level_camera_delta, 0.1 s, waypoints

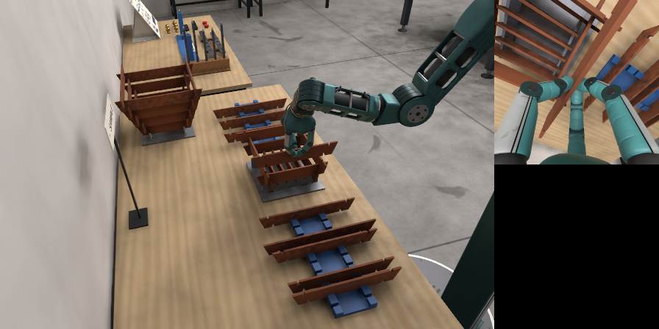R 118 667 898, -1 100 3, 25 3 -97, 0, tips 0 -13 152, 5 3 152, -5 3 151. Base. Camera 851, -3 62 78, 100 5 0

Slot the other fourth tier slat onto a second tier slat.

R500508498500500500528t500525484i469482472m529484474 B499500500
